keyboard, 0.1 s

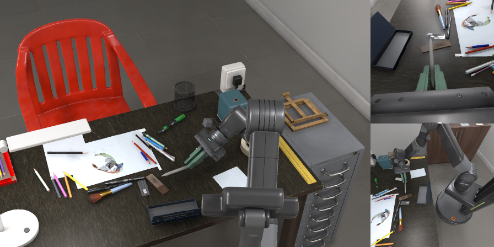R 51 1319 1315, -71 59 -38, -48 0 88, 9. Camera 2129, 2 65 76, 100 -3 0

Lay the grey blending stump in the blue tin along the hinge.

> a1 r2 s21 e2 x9
